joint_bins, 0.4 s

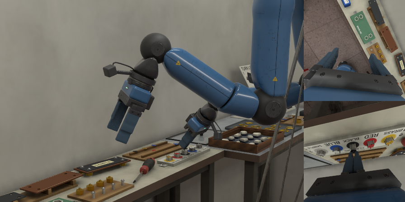R joints -6 -18 102 -15 -48 25, 452 -220 51, 61 -13 -78, 22 98 0, 6. L joints 30 -7 131 0 -100 -170, 402 401 231, 37 21 -91, 63 -77 8, 94. Torso joints 785. Base. Camera -159 1486 504, 39 -91 -16, -92 -40 -1

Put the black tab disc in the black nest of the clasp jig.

128 129 124 127 130 129 10 128 128 128 128 128 128 255 128 128 128 128
